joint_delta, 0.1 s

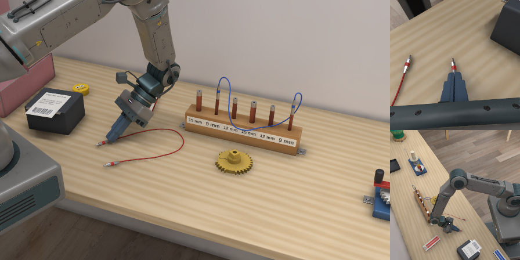R joints 11 64 17 95 -2 66 20, 431 59 16, -68 19 -70, 27 96 0, 0. Torso joints 555. Base. Camera -204 -803 756, 62 55 -56, 68 -74 2

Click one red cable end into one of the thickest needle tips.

R498491499506498497502500
